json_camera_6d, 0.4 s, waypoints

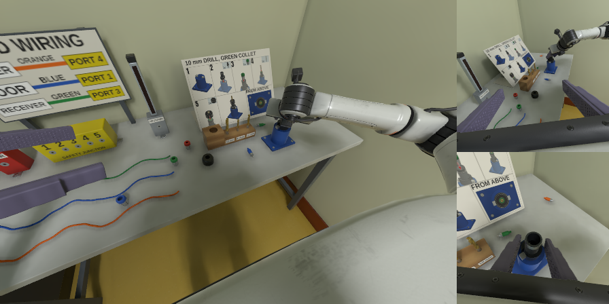R 218 -130 584, 27 -7 96, 93 27 -24, 52. L -242 -2 244, 60 -29 74, 77 45 -44, 128. Camera 469, 0 -67 -74
{"right": {"position": [0.218, -0.130, 0.584], "rotation": [0.238, -0.961, -0.139, 0.934, 0.265, -0.238], "gripper": 0.052}, "left": {"position": [-0.242, -0.002, 0.244], "rotation": [0.207, -0.842, -0.499, 0.773, 0.453, -0.444], "gripper": 0.128}}

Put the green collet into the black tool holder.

{"right": {"position": [0.200, -0.161, 0.541], "rotation": [0.236, -0.962, -0.139, 0.935, 0.264, -0.237], "gripper": 0.052}, "left": {"position": [-0.242, -0.002, 0.244], "rotation": [0.207, -0.842, -0.499, 0.773, 0.453, -0.444], "gripper": 0.128}}
